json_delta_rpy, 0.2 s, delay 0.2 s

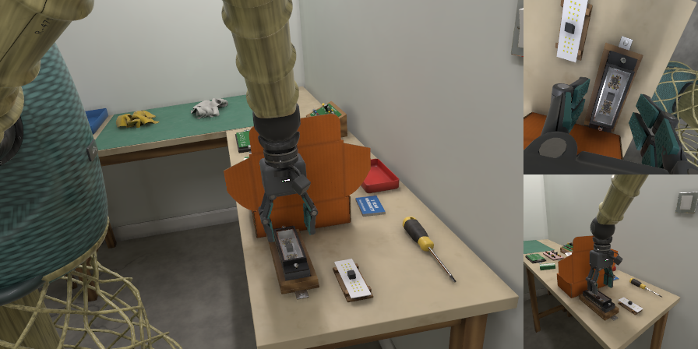R 563 -115 102, 1 1 -100, -100 2 -1, 70. Camera 456 -809 549, 9 90 -42, 98 -15 -12

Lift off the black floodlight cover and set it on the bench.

{}
